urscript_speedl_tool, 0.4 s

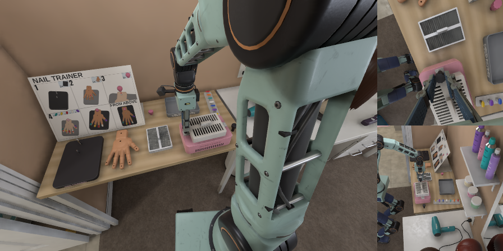R -14 472 425, 0 100 -1, -21 1 98, 25. Base. Camera 600, 0 75 66, 100 0 0

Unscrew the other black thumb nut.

speedl(in_tool([0.001, -0.001, 0.000, -0.01, -0.01, -2.13]), a=5)
rq_move(215)
set_base([0.000, 0.000, 0.000])
